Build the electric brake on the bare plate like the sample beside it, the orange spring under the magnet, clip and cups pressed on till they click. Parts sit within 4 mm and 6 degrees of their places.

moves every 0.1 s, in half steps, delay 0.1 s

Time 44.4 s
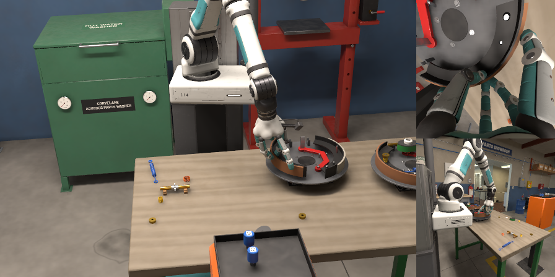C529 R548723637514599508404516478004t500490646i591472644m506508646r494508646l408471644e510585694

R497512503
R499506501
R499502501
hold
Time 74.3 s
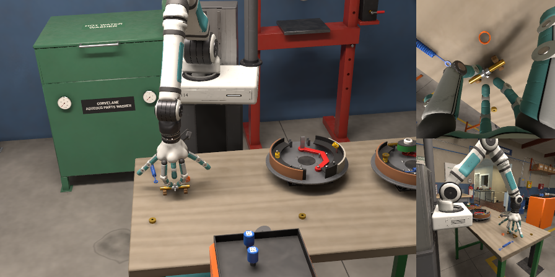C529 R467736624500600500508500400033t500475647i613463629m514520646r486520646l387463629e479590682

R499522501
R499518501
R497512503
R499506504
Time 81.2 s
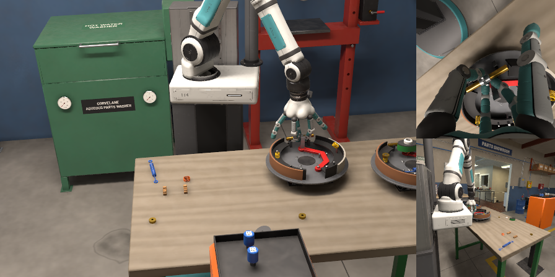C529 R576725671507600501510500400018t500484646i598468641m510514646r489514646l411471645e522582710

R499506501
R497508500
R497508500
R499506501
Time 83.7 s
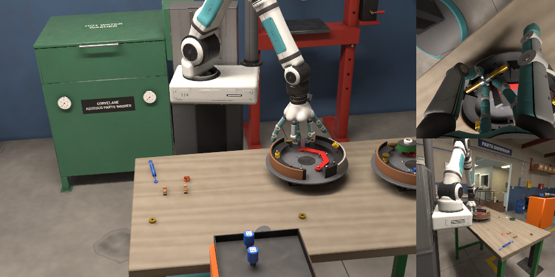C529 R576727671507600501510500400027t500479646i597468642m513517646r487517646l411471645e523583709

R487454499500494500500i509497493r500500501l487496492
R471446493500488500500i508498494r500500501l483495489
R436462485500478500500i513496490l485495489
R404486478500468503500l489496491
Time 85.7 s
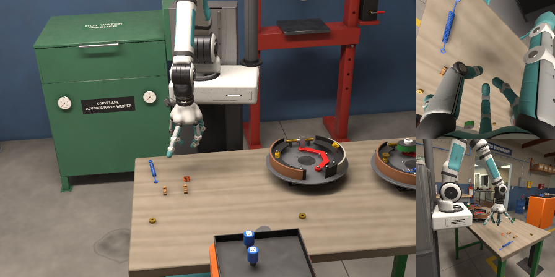C529 R472717655501600502599499487028t500478647i610465632m513518646r487518647l387464629e486575715

R381502503497458503500
R387508502499462501500
R411534503499468501500
R439560501499476501500
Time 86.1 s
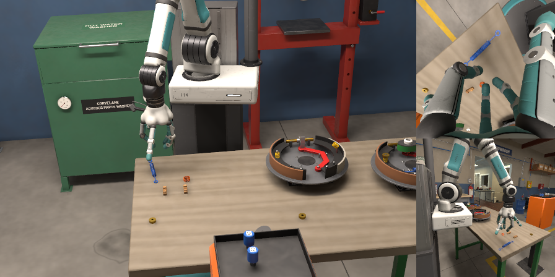C529 R450720656501600500599499515028t500478647i610465632m513518646r487518647l387464629e478577710

R467564500499486501500
R487552499500492503500
R499534501
R501518501499500501500
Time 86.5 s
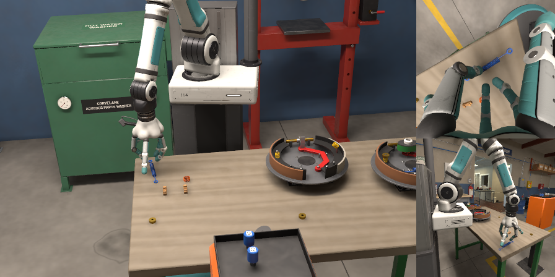C529 R446732655500600501597500523028t500478647i610465632m513518646r487518647l387464629e471582700

R500506503
hold
hold
hold
hold
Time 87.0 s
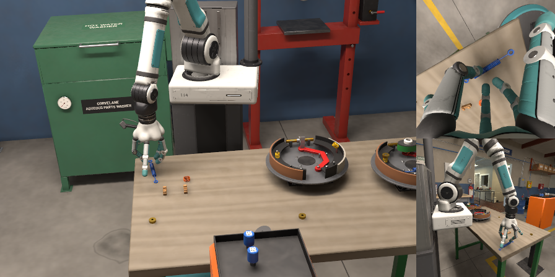C529 R446733655500600500598500522028t500478647i610465632m513518646r487518647l387464629e471582700

hold
R501500501
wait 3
R500506503
R500514503
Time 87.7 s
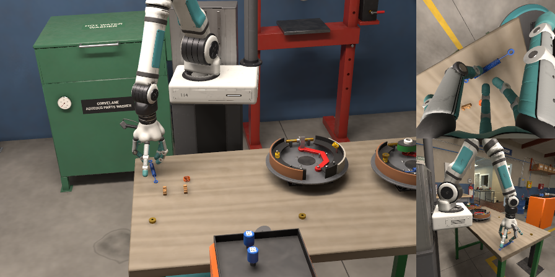C529 R446733655500600500598500522028t500478647i610465632m513518646r487518647l387464629e471582699

R501522501
R501528501
R500528503
R500524503
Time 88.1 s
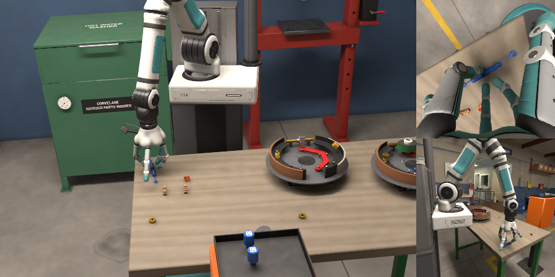C529 R446739656500600500598500522028t500478647i610465632m513518646r487518647l387464629e468585695

R500516503
R500510500
hold
R500502503
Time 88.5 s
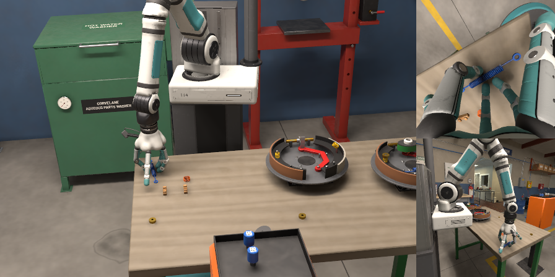C529 R446742655500600500598500522028t500478647i610465632m513518646r487518647l387464629e467587692

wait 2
Rt500499500
hold
Rt500501500m499499500r501499500
Rt500504500m497497500r503496500
hold
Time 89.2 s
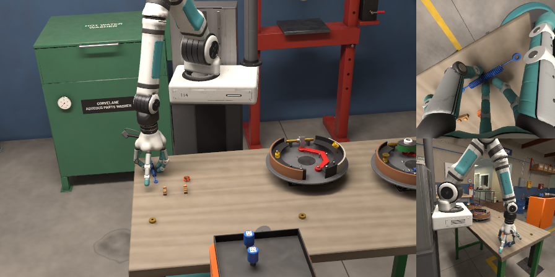C529 R446742656500600500598500522026t500479646i610465632m512517646r488517646l387464629e467587692

Rt500505500m497496500r503496500
Rt500505500m498496500r503496500
Rm498496500r503496500
Rt500505500m497496500r503496500
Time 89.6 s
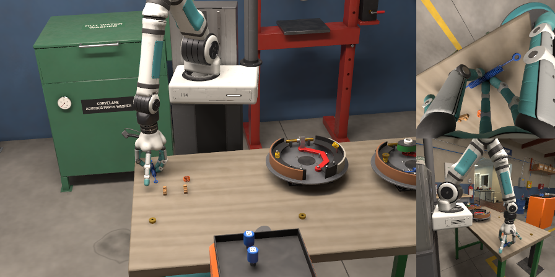C529 R446742656500600500598500522015t500485647i610465632m509513647r491513647l387464629e467587692

Rt500505500m497496500r503496500
Rt500499500m497496500r500499500
Rt500503498i503499497m498497498r502497498l501500501
Rt500507495i500500499m497495496r504494496l505501505
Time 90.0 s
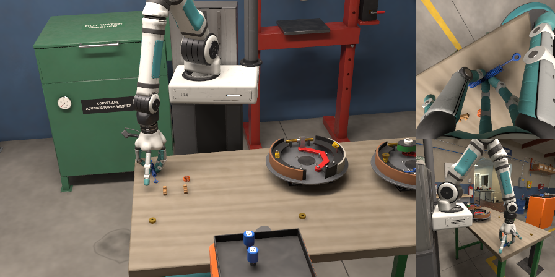C529 R446742656500600500598500522011t500485647i610465632m507510647r492511647l387464629e467587692

Rt500512494i497501503m496494495r505493495l506502505
R500498500i495501504l506502505
R500490500i495501504l506502505
R501478501i495501504m496493496r504493496l506502505
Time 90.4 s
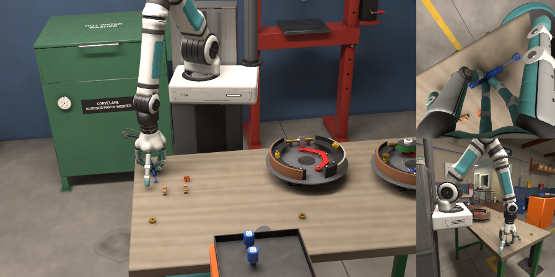C529 R446742655500600500598500522009t500487646i605466636m507511646r493511646l394466635e467586693

R507458501500496500500t500509495i496502503l506502505
R521440498500492500500i497501502l506502504
R551430492500484500500
R576430485500478500500i497501502l503501502
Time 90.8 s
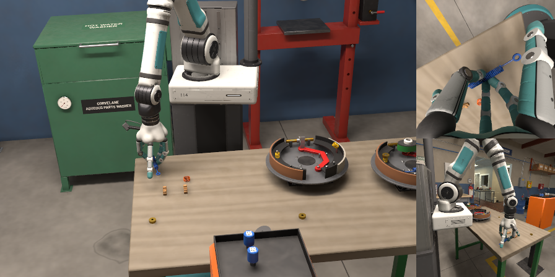C529 R452730654500600500596500528009t500487646i600467640m507511646r493511646l401468640e475580702

R593442482500472500500i497501502l505501503
R602456480501468499500
R607466478501466499500
R609472478500466497500
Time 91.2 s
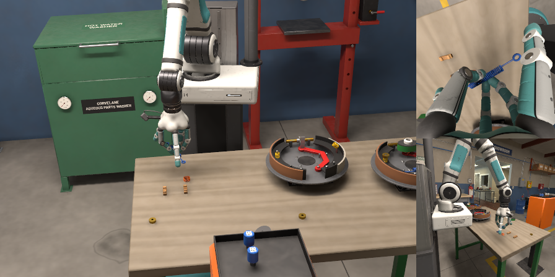C529 R473720650499600500587501549009t500487646i598468641m507511646r493511646l405469643e486576710

R611478476500464497500
R611484476500464497500i498501501m497493496r503492496l501501500
R611488476500464497500
R611490476500462497500l502501501
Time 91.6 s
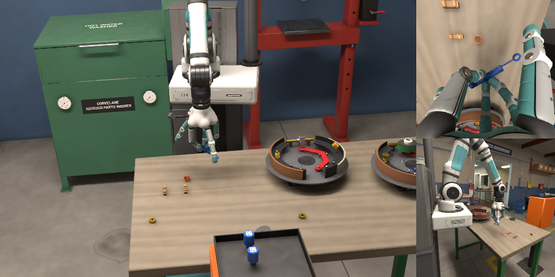C529 R497716645499600500572500570009t500487646i596469642m507511646r493510646l407470643e492576710

R611492476499462499500i498501501l503501501
R611494476501462499500
R611496476501462499500
R612498475500462497500i497500501m497492496l502501501
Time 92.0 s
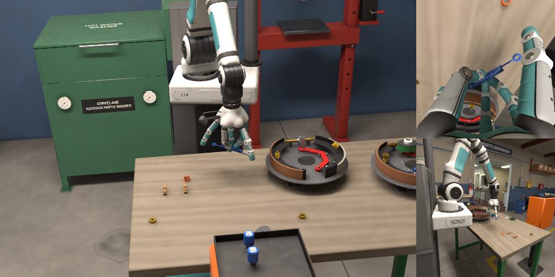C529 R521715639499600500549500587009t500487646i594470643m507511646r493510646l410471644e500578705

R611498476500464497500
R611498476500464497500
R612500478499464499500i497501501
R612500478499466499500
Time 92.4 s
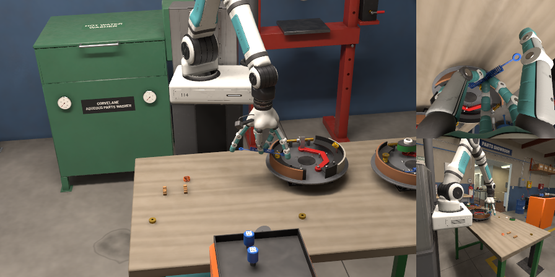C529 R546715634499600500524500597009t500487647i591470644m507510646r493510646l411471645e510582699

R611498476500468497500
R608498477500470497500
R601498478499472499500
R588500483499476499500
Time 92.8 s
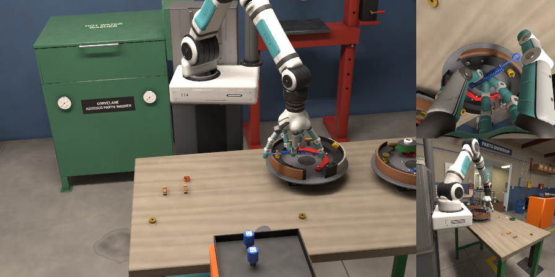C529 R569715628499600500501500600009t500487647i589471645m507510646r493510646l411471645e521589693

R565508489500484497500
R541516494500490497500
R518516498
R504512501
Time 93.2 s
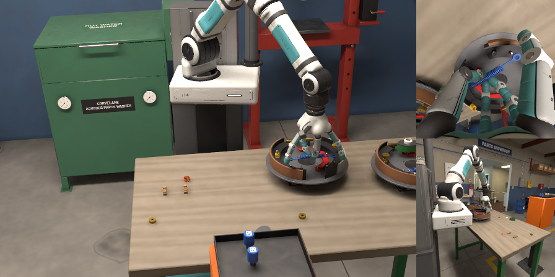C529 R580718626500600500492500600009t500487647i589471645m507510646r493510646l411471645e527594690

hold
hold
Rr502492496
hold
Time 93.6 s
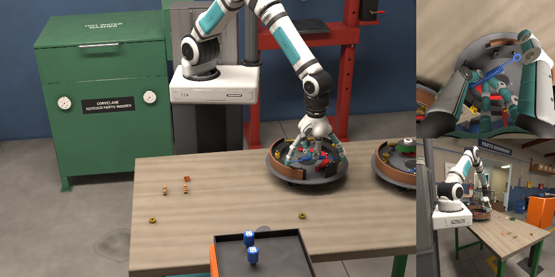C529 R580719626500600500492500600009t500487647i589471645m507510646r493510646l411471645e528594690

hold
hold
R496498502
hold
hold
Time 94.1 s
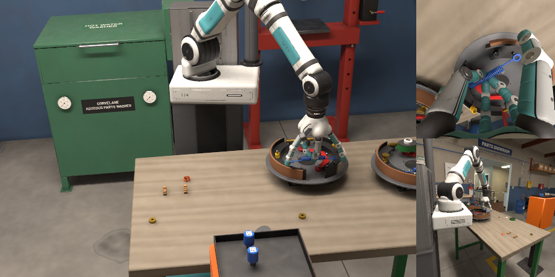C529 R579719626500600500492500600009t500487647i589471645m507510646r493510646l411471645e527594689

hold
Rt500510494i506498497m498492496l495498497
Rl494498497
Ri506498497l494498497
Ri506498497l494498497
Ri506498497l494498497
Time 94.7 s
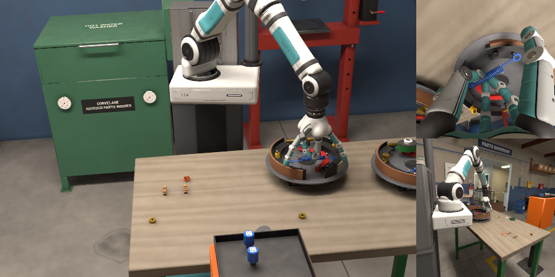C529 R579719626500600500492500600009t500487646i595469642m507510646r493510646l406469642e527594689

Rl495498497
Ri502500498
Ri502500498l498499498
hold
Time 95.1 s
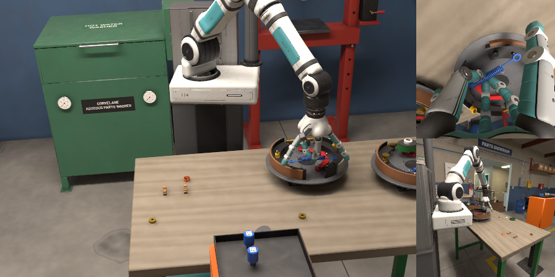C529 R579719626500600500492500600009t500487646i599468639m508510646r493510646l400468639e527594689

hold
R497500503497498500500
R497504503
R499506504497500500500
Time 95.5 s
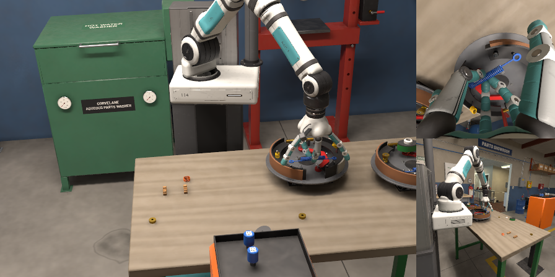C529 R579719626500600499492501600009t500487646i601467638m508510646r493510646l399467638e527594690

R499508501
R499506501
R499504501
R497504503
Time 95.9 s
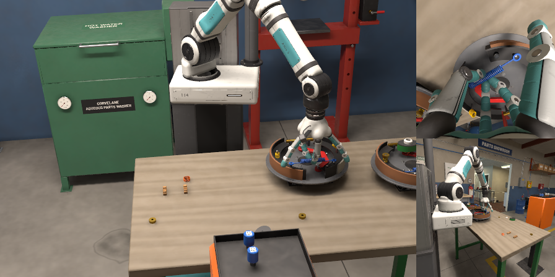C529 R579721626500600498492502600009t500487646i602467638m508510646r493510646l399467638e528595689

R497504503
R499506501
R499508501
R499508501
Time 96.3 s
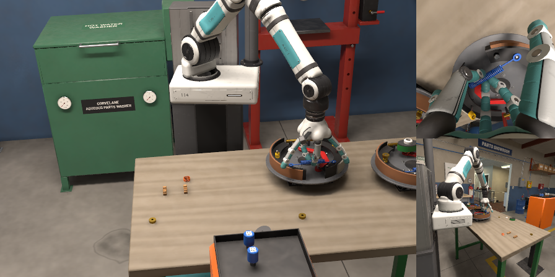C529 R579723626500600498492502600009t500487646i602467638m508510646r493510646l399467638e529596688

R497506503
hold
R499502501
hold
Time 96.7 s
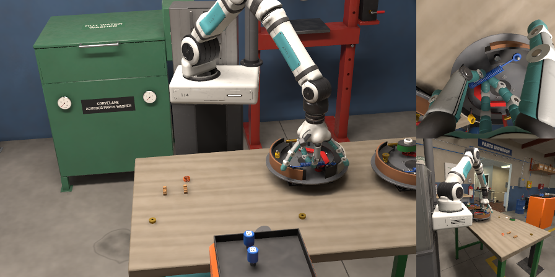C529 R579724626500600498492502600009t500487646i602467638m508510646r493510646l399467638e529596688

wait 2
R497498503t500505497i502499498m499496498r501496498l498499498
R497496503t500501500i501500500m500499500r501500500l500499500
Rt500499500i500500501m500501500r500501500l500500501
Ri499500501m501501500r499501500l501501501
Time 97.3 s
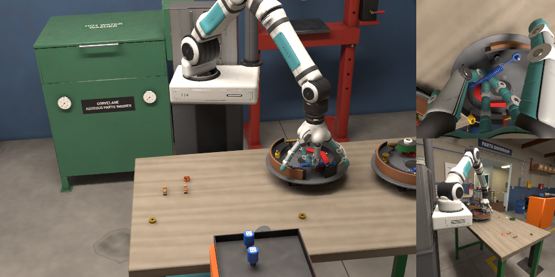C529 R579724626500600498492502600011t500485647i603467637m508511647r493511647l398466638e529596688

Rt500499499
Rm501501500r499501500
Rt500495500m503504500r496504500l499500499
R499494501t500492500i506498496m505507500r495507500l493498495
R499484501t500494500i508497494r495506500l492497494
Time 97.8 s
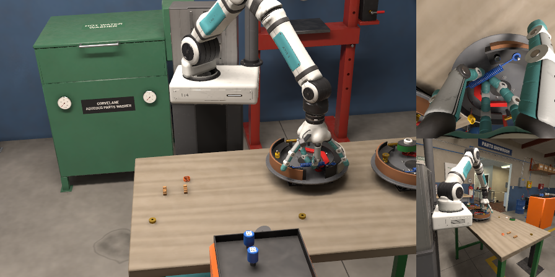C529 R579724626500600498492502600021t500480647i603466637m510514646r490514646l398467637e529596688

R500472503499504499500i508497493l492497494
R499464504499522499500i505498495l494498495
R500460506501544499500i504499496l495499496
R502460507501566499500l497499497
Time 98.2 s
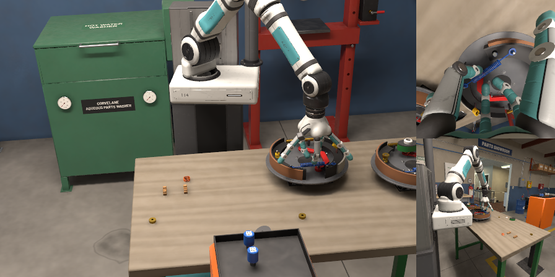C529 R580717627501600498509502600029t500477646i611464630m513518647r487518646l389464631e527593691

R503462508501580499500
R505470513501586499500
R508474512501588499500
R506478514501588499500l499500500
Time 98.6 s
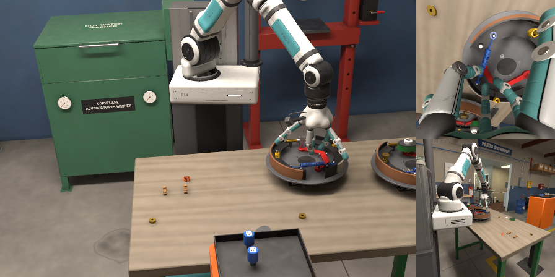C529 R581711629500600498565501576029t500477646i612463629m513518647r487518647l388464629e526591694

R506480514500586497500
R506484514500586497500
R506486514503588497500
R508490515504588496500
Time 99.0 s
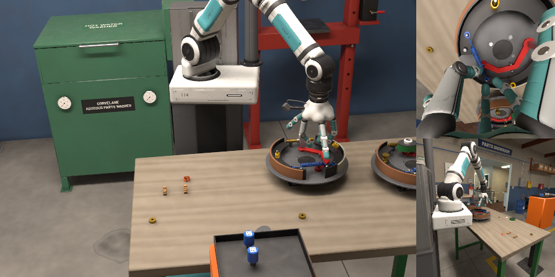C529 R583708631501600498598499521029t500477646i612463629m513518647r487518647l387463629e525589696

R508490515503588494500
R506490517504588493500
R508490515504586490500
R508492515505586488500
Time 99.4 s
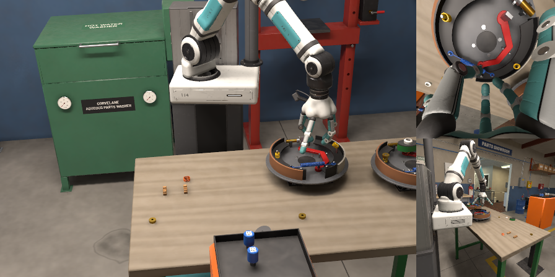C529 R585706634506600499590494457029t500477646i612463629m513518647r487518647l387464629e524587698

R505494515508586488500
R506494514511586485500
R505496515512584484500
R506496517515584481500
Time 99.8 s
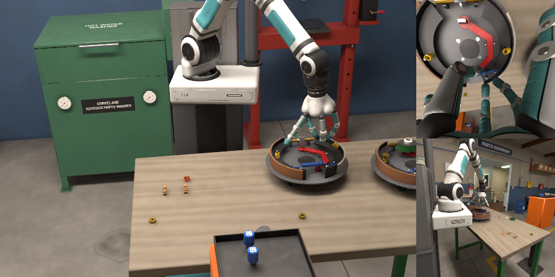C529 R587705637515599499545492411029t500477646i612463629m513518647r487518647l387464629e521585700

R506496517517582478500
R505498515520580475500
R505498515524580473500
R505498515528578472500
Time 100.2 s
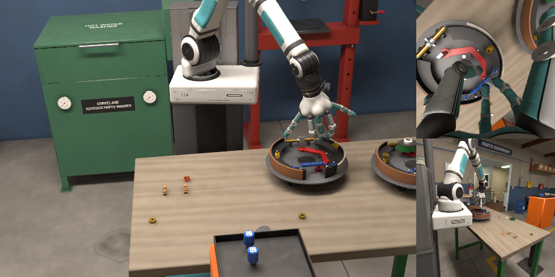C529 R589705640532595500485505401029t500477646i612463629m513518647r487518647l387464629e517583702

R506500514531574472500
R506502514535572470500
R505504515540572468500
R506506517543570471500
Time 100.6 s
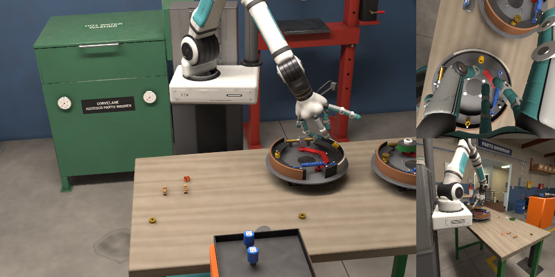C529 R592706643552585500440536428029t500477646i612463629m513518647r487518647l387464629e514582702

R506510517546566474500
R506514514547560478500
R503516511545552484500
R503518508534542490500
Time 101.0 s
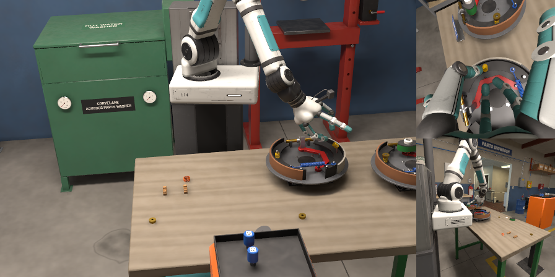C529 R593709645565576500426563478029t500477646i612463629m513518647r486518647l387464629e515583700

R502518507525530496500
R500514506515518498500
R499508501507508498500
R499504501
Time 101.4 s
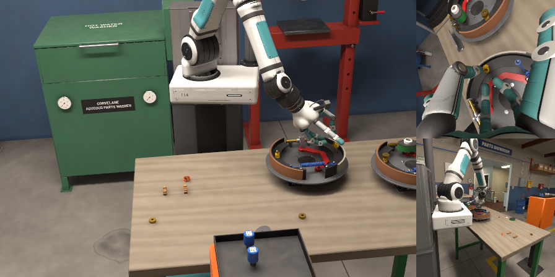C529 R594712646567574500426567498029t500477646i612463629m513518647r486518647l387464629e516585698

R499502501
hold
hold
hold
R501502501
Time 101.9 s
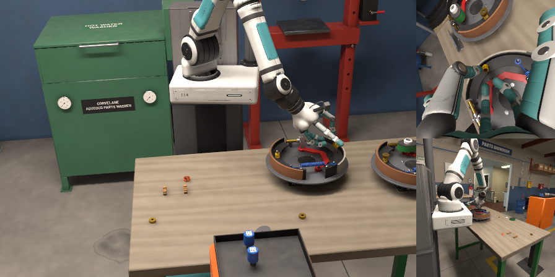C529 R594713646567574500426567498029t500477646i612463629m513518647r486518647l387464629e516585697

R507510501
R514516502
R517518502
R514518502
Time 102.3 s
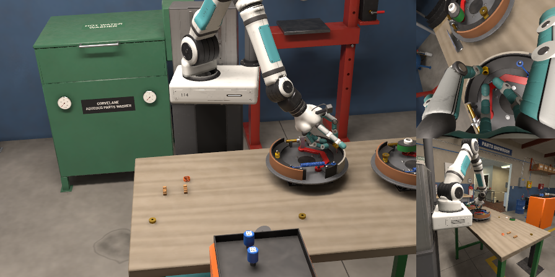C529 R597716646567574500426567498029t500477646i612463629m513518647r486518647l387464629e519587695

R514514502
R511510502
R506508503
R501504501
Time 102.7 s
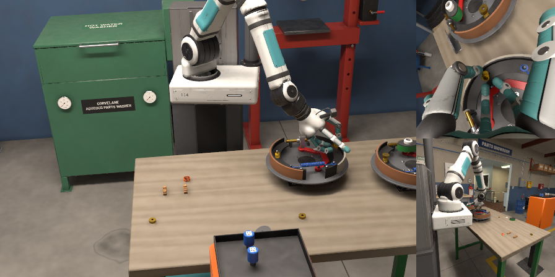C529 R600719646567574500426567498029t500477646i612463629m513518647r486518647l387464629e522589693

hold
R500498503
hold
hold
hold
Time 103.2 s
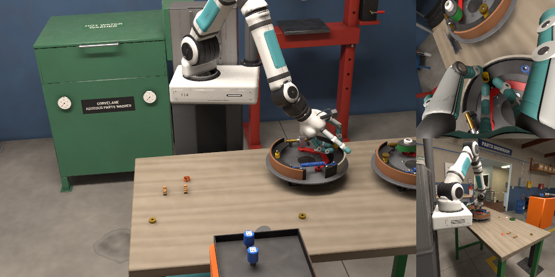C529 R600719646567574500426567498029t500477646i612463629m513518647r487518647l387464629e522589693

Rt500503500m498497500r502497500
Rt500505500m497496500r503496500
Rm497496500
Rt500505500m497496500r503496500
Rt500505500m497496500r503496500
Rt500505500m497496500r503496500
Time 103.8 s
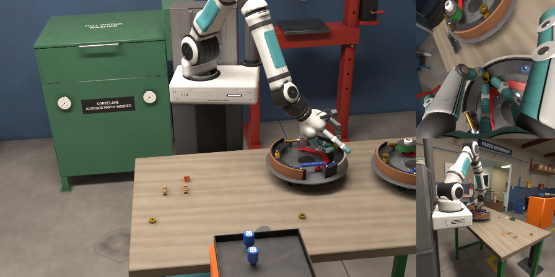C529 R600719646567574500426567498018t500483647i612463629m510514647r490514647l387464629e522589693

Rt500505500m497495500r503496500
Rt500499500m497495500r503496500
Rt500502499m499498499r501499499
Rt500506497i499500501m497497497r502497498l501500501
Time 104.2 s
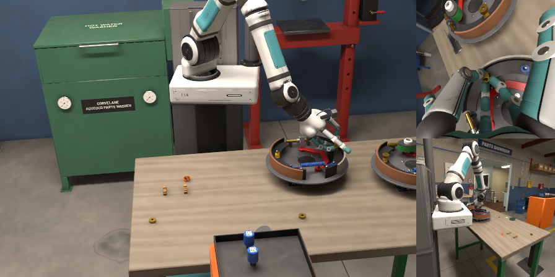C529 R600719646567574500426567498012t500485648i612463629m508511648r492511648l387464629e522589693

Rt500510495i497501503m496495496r503496497l504501503
Rt500511494i494502505m495493495r504494496l507502506
Ri494502505
R499498501499500504500i494502505r505493495l506502505
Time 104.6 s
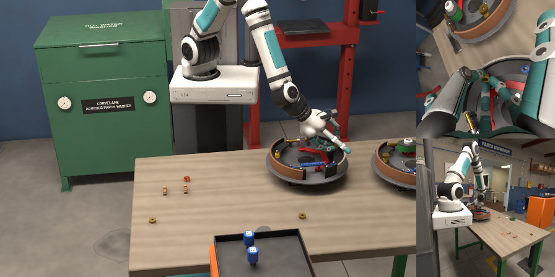C529 R600719646567574500426567498010t500487647i609465633m508511647r492510647l392465633e522589693

R499496501499498510500i494502505l506502505
R500496503496496516500i494502504r504494496l506502505
R503496503492490520500i494502504l506502504
R504494504490484526500i494502504
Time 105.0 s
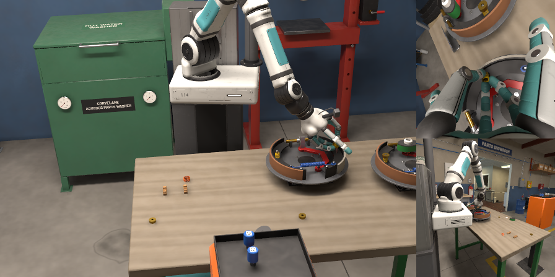C529 R600719646560580500420560495010t500486647i601467638m508510647r493510646l398467639e523588695

R506494503487480529500i493502504
R506494503486476530500i493502504l504501502
R506494503486470530500i493502504l505501503
R506494500486466530500i494502503l505502503
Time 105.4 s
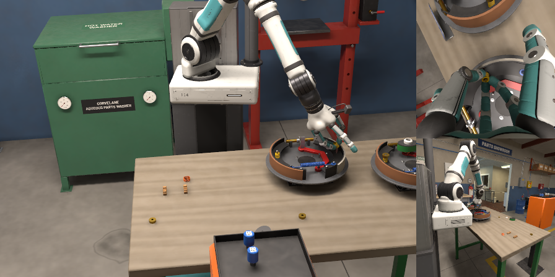C529 R601719646542591500412541476010t500487647i594469642m508510647r493510646l403469642e526589698

R506496500486462530500
R504498501487460529500
R504498501490458529500
R504498501491456527500
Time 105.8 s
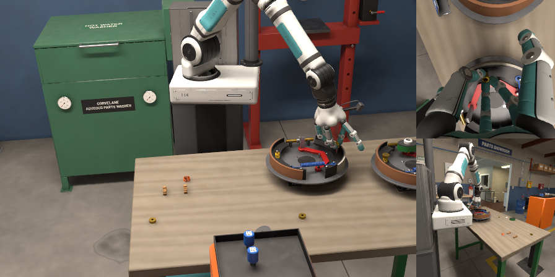C529 R602718646521598500416518449010t500487647i589471645m508510647r493510646l407470644e532592698

R504498501494456524500r503493496l502500500
R504498501495456523500
R503500503497456519500l502500501
R500500503499456510500l502501501
